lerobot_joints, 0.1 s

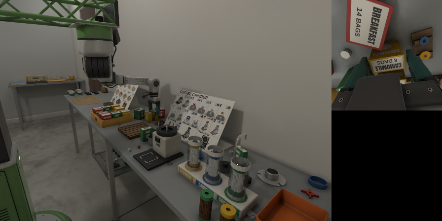R joints -70 75 93 74 -76 -83 -8, 807 270 67, 0 0 -100, 6 -100 0, 80. Torso joints 441. Base. Camera 75 -808 483, 59 75 -30, 79 -62 1
{"j1.pos": -70.4, "j2.pos": 74.6, "j3.pos": 93.3, "j4.pos": 73.6, "j5.pos": -76.2, "j6.pos": -82.9, "j7.pos": -8.1, "grip.pos": 85, "t1.pos": 441.4, "forward.pos": 0.0, "left.pos": 0.0, "turn_left.pos": 0.0}

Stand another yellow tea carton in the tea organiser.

{"j1.pos": -70.4, "j2.pos": 74.6, "j3.pos": 93.2, "j4.pos": 73.6, "j5.pos": -76.2, "j6.pos": -82.9, "j7.pos": -8.1, "grip.pos": 67, "t1.pos": 441.4, "forward.pos": 0.0, "left.pos": 0.2, "turn_left.pos": 0.0}
